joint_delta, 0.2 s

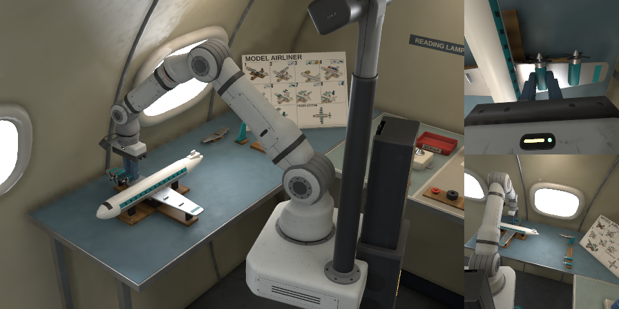R joints 8 42 89 0 49 -80, 653 -79 92, -1 0 -100, 95 -30 -1, 18. Torso joints 540. Base. Camera -248 1312 1080, 32 -81 -49, -93 -37 0

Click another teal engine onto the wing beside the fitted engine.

R500503500500497500492 B500500500
